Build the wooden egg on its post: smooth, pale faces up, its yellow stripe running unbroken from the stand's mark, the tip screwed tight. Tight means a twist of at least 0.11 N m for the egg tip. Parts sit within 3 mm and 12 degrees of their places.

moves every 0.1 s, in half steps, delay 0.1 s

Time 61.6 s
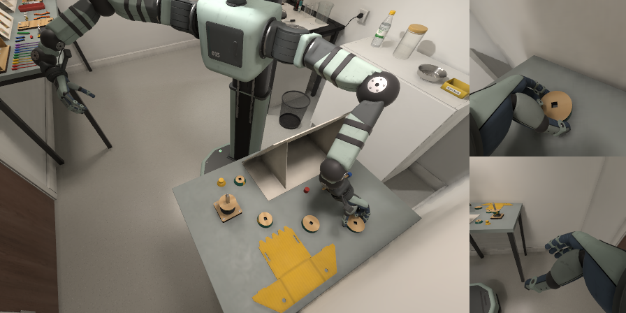C552 R365631414571571500499500400063t513501605i517577606m503577605r489577603e382571482 L604674316509587451402500481038t513497605i513428605m505463562r491466556e593580365

Lt500501500i500502500
Lt500496500i500506500m500500499r500500499
Lt500491500i500510500m500500497r500500497
Lt500488500i500511499
Lm500500497
Lt500487500i501512499m500500497r500500498
Lr500500498
Lm500500497r500500498
L501494502500502500500r500500498
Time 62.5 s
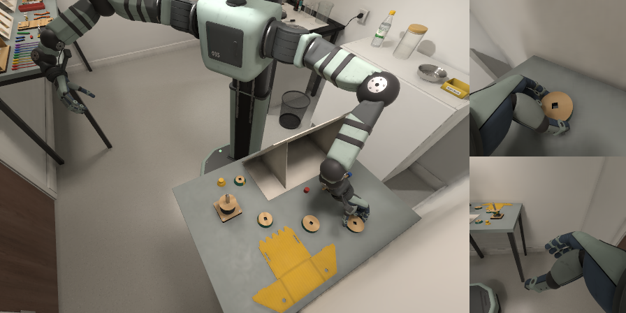C552 R365631414571571500499500400063t513501605i517577606m503577605r489577603e382571482 L604674316509587451402500481037t513496605i512430605m505463557r491466551e593580365

L499472503499506498500
L494448501499512498500m500500498r500499498
L477430500500524500500
L458422495500534500500
L442426492500538500500m500499498r500499498
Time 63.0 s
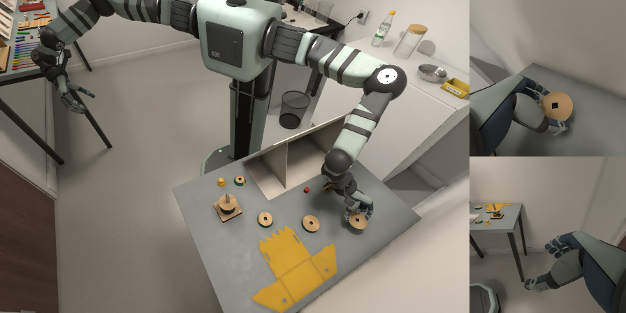C552 R365631414571571500499500400063t513501605i517577606m503577605r489577603e382571482 L601662316503587450400500494037t512496605i512430605m505463554r491466549e603579374

L430434488500538500500
L422442486500538500500
L419448485497538499500
L420450487498538501500
L420448487500538500500
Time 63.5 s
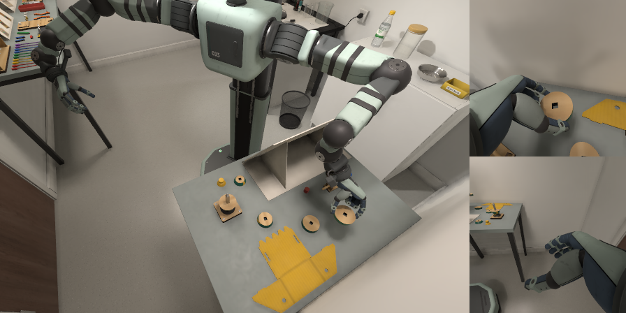C552 R365631414571571500499500400063t513501605i517577606m503577605r489577603e382571482 L581647312487587452404501528037t512496605i512430605m505462553r491465547e605578377

L420448487500538500500
L417450486500538500500
L417450489500538500500
L419448492500538500500
L420448498498538501500
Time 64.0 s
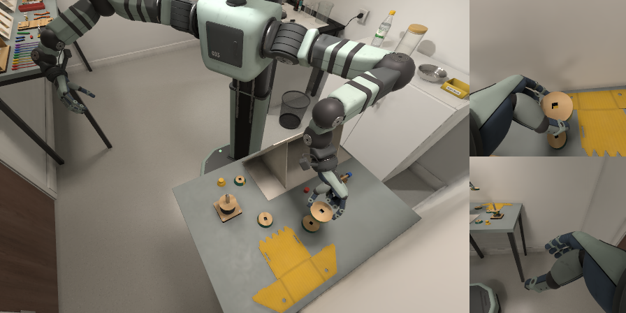C552 R365631414571571500499500400063t513501605i517577606m503577605r489577603e382571482 L559634309472587460419501559037t512496605i512430605m505462553r491465547e601572374

L421448507499540503500
L421448516501538502500
L423446522500538500500
L422448530500538500500e489480493
L424448536500540500500
